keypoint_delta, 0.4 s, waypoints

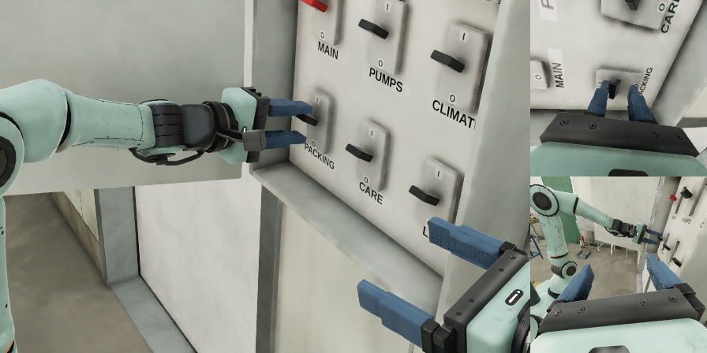R 146 381 512, -67 7 74, 71 -24 66, 94. L 62 425 910, 84 17 52, -14 99 -9, 36. Camera 1653, 2 49 87, 100 -3 0

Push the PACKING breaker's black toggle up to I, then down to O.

R500500500 L498533499500501500500501500
